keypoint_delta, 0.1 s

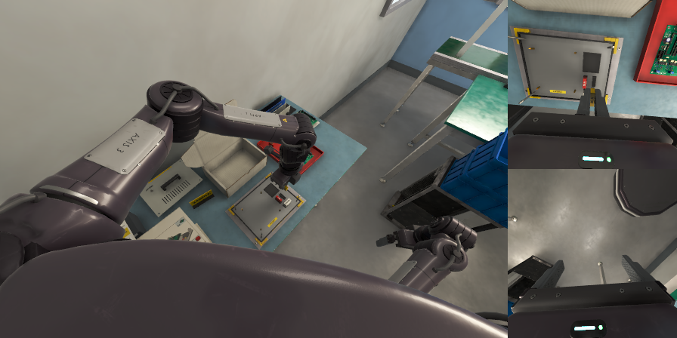R 504 694 109, 0 100 0, -99 0 17, 110. L 111 627 318, -1 100 -1, 72 1 69, 7. Base. Head 10 58. Camera 741, 0 85 53, 100 0 0

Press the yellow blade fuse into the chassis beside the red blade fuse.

R500500500 L506539501495499497505500507 B500500500 E500500
